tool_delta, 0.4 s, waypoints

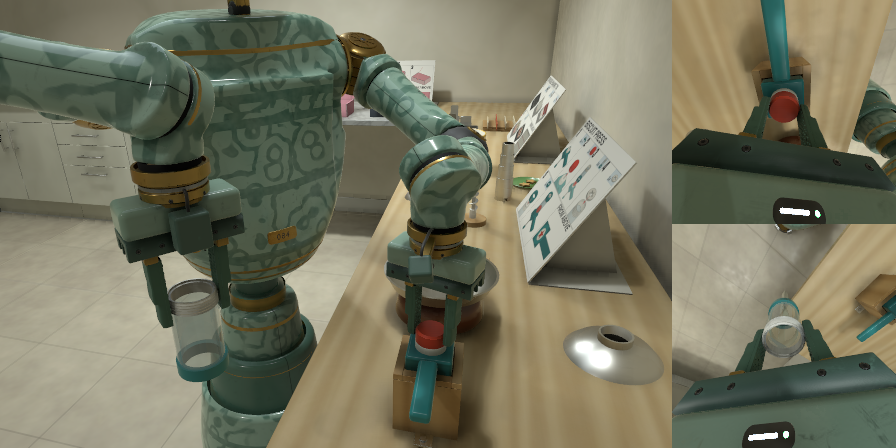R -157 266 429, -1 100 0, 83 1 56, 50. L 111 378 529, 0 100 1, -82 -1 57, 39. Base. Camera 1318, -1 39 92, 100 4 0

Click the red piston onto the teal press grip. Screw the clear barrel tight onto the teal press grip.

R500500500500500500490 L500500503500500500521 B500500500
